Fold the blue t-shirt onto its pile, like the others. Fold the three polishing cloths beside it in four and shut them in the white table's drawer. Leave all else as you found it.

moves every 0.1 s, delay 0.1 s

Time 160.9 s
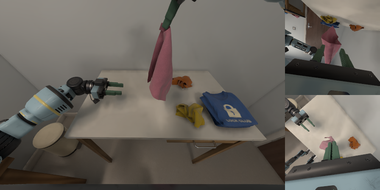C546 R517522348477590537553480582002e583517294 L473585343600509500500500600049e383583274 E500546

hold
hold
hold
L501499498500497500500
L503498497500494500496e493505490
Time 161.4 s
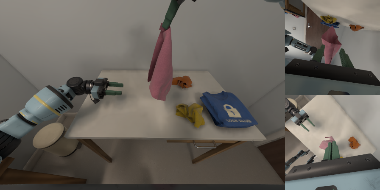C546 R517522348477590537553480582002e583517294 L473585343600509501499500600049e383583274 E500546

L504497495500490500500
L506496494500487499493
L507494495500487499500
L508495496500487500497
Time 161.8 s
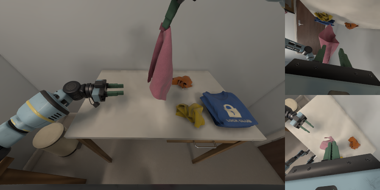C546 R517522348477590537553480582002e583517294 L475583341598508517483500599042e378584268 E500546

L509495497500486500500
L509495497500486499497
L510495498501486499500
L511495499501487500497
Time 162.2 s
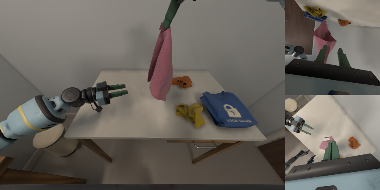C546 R517522348477590537553480582002e583517294 L479581339593507537463500593036e374581264 E500546

L512494500500489500500
L511494501500491499500e499455519
R500500500 L510495502500491499500e505459520
L513497504499490500500e512462523
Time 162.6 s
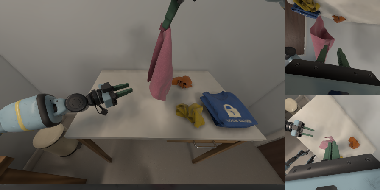C546 R517522348477590537553479582002e583517294 L484578339586506551448500586033e372566270 E500546

L518496507499488501496
L520495509500488501500
L520497510500488501500
L517497509500491501500
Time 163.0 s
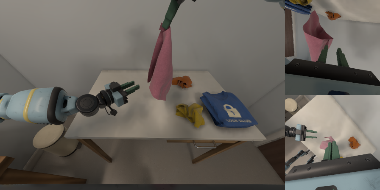C546 R516522348477590537553480582002e583517294 L492576342575506565434500575029e380551281 E500546

L512497506500494501500
L506498504500496500500
hold
L501500500
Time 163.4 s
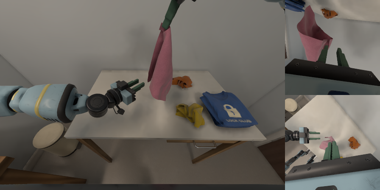C546 R516522348477590537553480582002e583517294 L497575345569507572428500570029e387548288 E500546

hold
hold
hold
hold
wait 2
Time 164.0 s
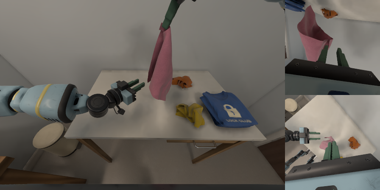C546 R516522348477590537553480582002e583517294 L497575345569507572428500570029e388548288 E500546

hold
L503499501
L506499502
L510499505
L512499508
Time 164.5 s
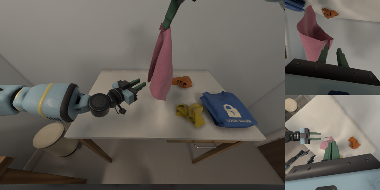C546 R516522348477590537553479582002e583517294 L499575345569507572428500570029e389548289 E500546

L513500509
L511500510
L511501511
L510501511
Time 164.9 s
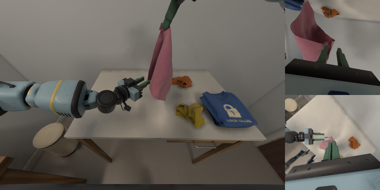C546 R516522348477590537553479582002e583517294 L504575350569507572428500570029e394548292 E500546

L508501509
L505501506
L502500503
hold
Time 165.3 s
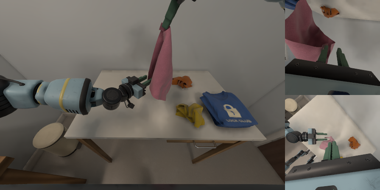C546 R516522348477590537553480582002e583517294 L507575353569507572428500570029e398548294 E500546

hold
hold
L500500500500500500471
hold
hold
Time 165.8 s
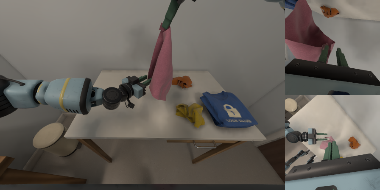C546 R516522348477590537553480582002e583517294 L507575353569507572428500570019e399548294 E500546

hold
hold
hold
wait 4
R500501500500497499500 L498500500499503501500
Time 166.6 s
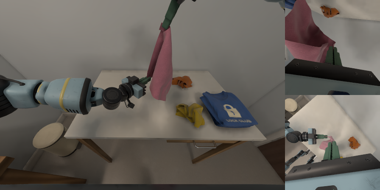C546 R516522348477590537553480582002e583517294 L507575353569507572428500570002e399548294 E500546

R501503500501493498500 L495500499499507502500
R501504499501490496500 L492499498498510503500e487489493
R501505499501487495500 L489498497497513504500e485485491
R502506498502486495500 L487498497497514505500e484491490
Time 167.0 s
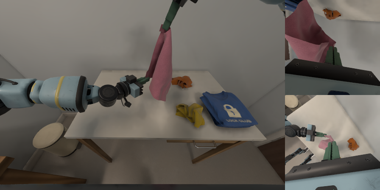C546 R517523348476590536544477587002e583518294 L506575353575510565435500576002e395546292 E500546

R502507497502486495500 L487498496497515505500e484502490
R502507497501486495500 L487497495497515505500e483512489
R501506497501486495500 L486497495497514505500e484520489
R500506497501486495500 L485497495497514505500e488522491
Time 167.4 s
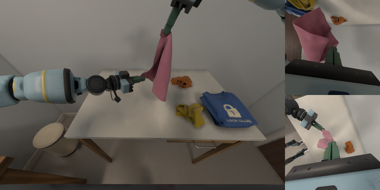C546 R518526347476591533522472593002e585520294 L500574351587519546453499588002e388546288 E500546

R500507497502486495500 L485496494497514505500e490516492
R501506497502486495500 L486495494498511506500
R501505496502486495500 L488495494498508508500
R500505496502486496500e506498497 L487493494499507509500
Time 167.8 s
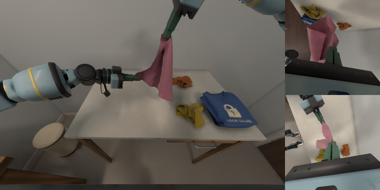C546 R518529345476592530499469595002e586521294 L493572349592528528471500596002e383551284 E500546

R500505495502486496500e507495496 L486493493499507508500
R500505495502485496500e506498497 L486492493498507508500
R499505495502485496500 L486491493498507508500
R500506494502486495500 L485491492499507509500
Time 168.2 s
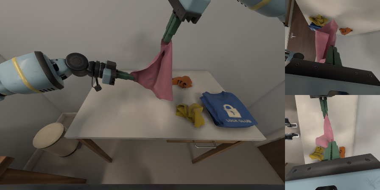C546 R518531343475593528476466591002e588520293 L487569346590540518481499598002e382545283 E500546

R500505494502486495500 L485489492499506509500
R500505494502486496500 L486489492498506508500
R500506493502486496500 L487489492498507508500
R500506494502486496500 L488489492499507508500
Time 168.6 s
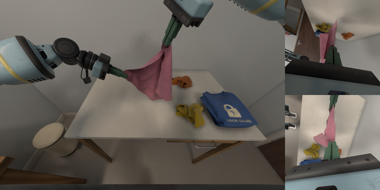C546 R518533340476593526455465582002e589521293 L480564342585552509490499600002e381539282 E500546

R500506494502486496500 L489488493499506509500e503484499
R500506494502485496500 L490489493499504510500e503480498
R501505494502485497500 L490489492500502512500
R500505493502485497500 L491490492501501513500
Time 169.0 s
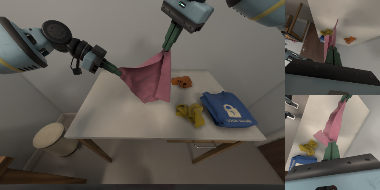C546 R518536338476594524436466569002e590523294 L475559339577563501499500600002e381532281 E500546

R499505493501485497500 L492489492502500513500
R499506494501486497500 L492488493502499513500
R500506493502486497500 L492487493502499513500
R500505493502485497500 L492488492502500513500e507476495
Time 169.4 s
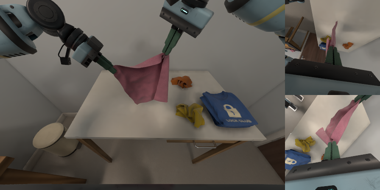C546 R517539335475595520421468551002e591525294 L471554336563577503499497600002e383523279 E500546

R500505493501485497500 L493487492501500514500e509477496
R500505493501485497500e503497498 L493486492501499514500e510479497
R500505493502486497500e505493496 L493486492502499513500
R499505492502486497500e504496497 L494486492502500513500
